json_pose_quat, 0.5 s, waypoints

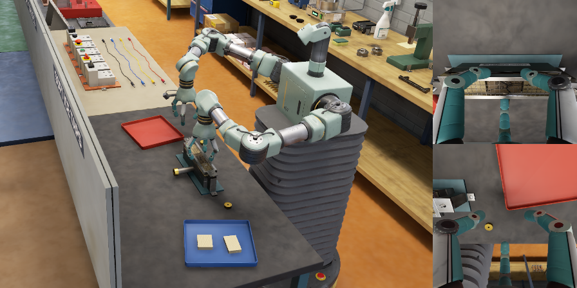R 480 -249 119, 0 0 -100, -45 -89 0, 77, tips 0 -47 146, 40 23 147, -40 23 147. L 485 7 86, 0 0 -100, -54 84 -1, 65, tips 0 39 146, 33 -17 146, -38 -23 147. Base. Camera 1085 1528 1109, -34 -79 -51, -93 35 7
{"right": {"position": [0.480, -0.249, 0.119], "rotation": [0.000, 0.973, -0.232, 0.000], "gripper": 0.077, "thumb": [0.000, -0.047, 0.146], "index": [0.040, 0.023, 0.147], "middle": [-0.040, 0.023, 0.147]}, "left": {"position": [0.485, 0.007, 0.086], "rotation": [0.001, -0.283, 0.959, -0.003], "gripper": 0.065, "thumb": [0.000, 0.039, 0.146], "index": [0.033, -0.017, 0.146], "middle": [-0.038, -0.023, 0.147]}, "base": [0.000, 0.000, 0.000]}

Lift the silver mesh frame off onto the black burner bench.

{"right": {"index": [0.040, 0.024, 0.147], "middle": [-0.040, 0.024, 0.147]}, "left": {"position": [0.486, 0.007, 0.108], "rotation": [0.001, -0.282, 0.959, -0.003], "gripper": 0.050, "thumb": [0.000, 0.032, 0.144], "index": [0.026, -0.016, 0.144], "middle": [-0.025, -0.013, 0.144]}}
